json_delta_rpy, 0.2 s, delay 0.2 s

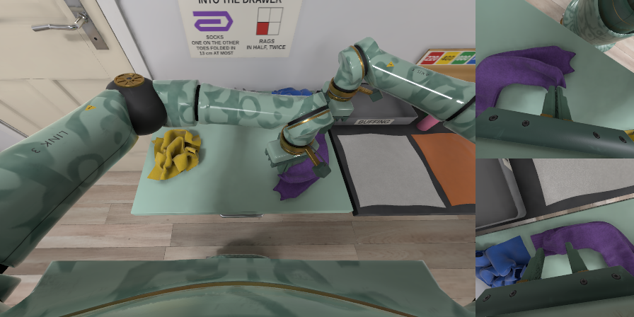R 552 -270 822, 0 -1 -100, -100 -1 0, 42. L 399 -128 813, -1 -1 -100, -29 96 0, 2. Base. Head 0 60. Camera 168 0 1272, 50 0 -87, 0 -100 0

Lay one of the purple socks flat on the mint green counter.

{"left": {"position": {"x": -10.1, "y": 0.7, "z": -0.5}, "rotation": {"roll": 0.5, "pitch": -0.1, "yaw": 3.2}, "grip": 0.00}}
